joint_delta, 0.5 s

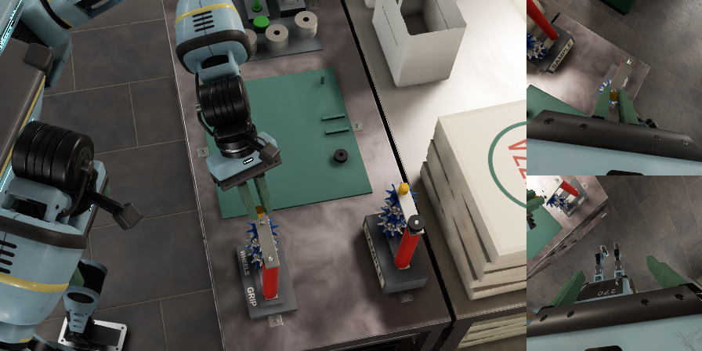R joints 140 33 -71 104 128 -115 84, 336 -145 403, 0 0 -100, 0 -100 0, 110. L joints 137 33 -115 107 -82 45 24, 527 63 190, 35 -40 -84, -75 -67 0, 16. Torso joints 468. Base. Camera 658 -548 1334, -10 51 -86, 98 21 0

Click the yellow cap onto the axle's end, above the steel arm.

R504499502498502498501500 L501477486481505484499484 T498 B500500500
